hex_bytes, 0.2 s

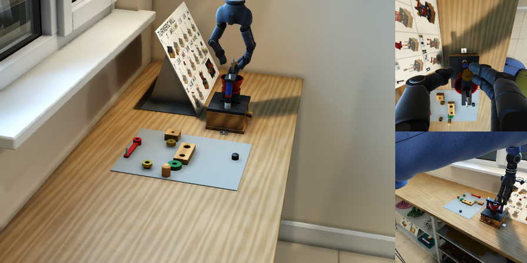R 140 625 1887, 1 100 0, 96 -1 -28, 34, tips 0 -26 176, 15 27 178, -15 36 180. Base. Camera 814, 2 42 91, 100 -6 0

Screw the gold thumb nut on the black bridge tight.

7308407FD800800800CAD8008008008008008008007E27FD800800800
